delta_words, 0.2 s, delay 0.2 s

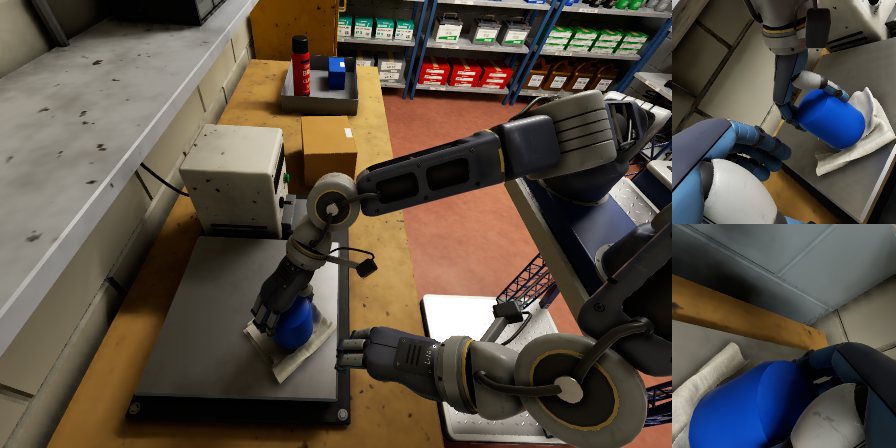R -54 483 219, 0 100 0, -72 0 -70, 68, tips 12 -1 104, 17 79 105, 3 79 106, -11 73 102. L 71 405 120, -16 98 7, 92 18 -36, 60, tips 13 -3 105, 18 -76 105, 3 -75 105, -11 -76 102. Camera 618, 4 75 66, 100 -5 0

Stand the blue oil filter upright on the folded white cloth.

R left 9 up 5 away 3 tipaway 0 close 15t501542494i499477500m500475496r501494500 L right 0 close 1t500500500i500500500m500500500r500500500
